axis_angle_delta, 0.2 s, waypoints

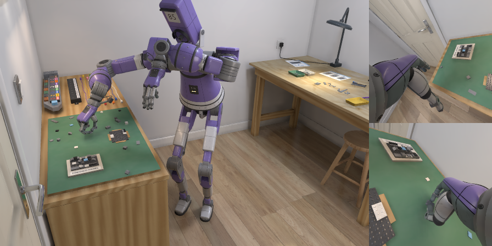R 528 -387 29, 0 2 -100, 94 -34 -1, 4, tips 18 33 106, 18 60 107, 6 45 63, -10 43 56. L 532 -39 250, 0 0 -100, -100 0 0, 96, tips 15 12 123, 21 -106 124, 4 -106 125, -13 -107 122. Base. Camera 1640 487 766, -84 -29 -46, -32 95 0

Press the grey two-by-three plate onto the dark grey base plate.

right position: -2.0 6.3 0.0; rotation: 0.06 -0.03 -1.00 11.0; gripper: 0.0; thumb: 0.0 0.3 -0.2; index: 0.1 -0.4 -0.2; middle: 0.0 -0.1 0.1; ring: 0.0 0.0 0.0
left position: 0.0 0.0 0.0
base: 0.0 0.0 0.0
